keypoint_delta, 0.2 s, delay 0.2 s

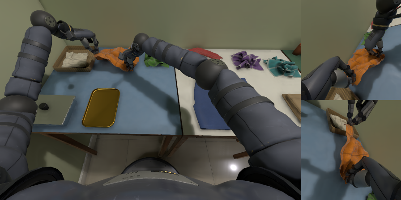R -119 499 549, 0 100 0, -70 0 71, 0, tips 14 37 126, 24 51 126, 5 51 127, -10 42 57, -22 41 52. L -285 396 557, 7 99 10, -58 13 -80, 0, tips 15 -40 125, 23 -48 125, 6 -51 126, -11 -43 56, -22 -42 51. Base. Head 0 57. Camera 515, 0 84 54, 100 0 0

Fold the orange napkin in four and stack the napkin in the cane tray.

R507465497504500497497500503t502522493i498492497m500489495r499501500l500501499 L507476489504500503505500501t501487496i499504499m499507497r500500500l501500501 B500500500
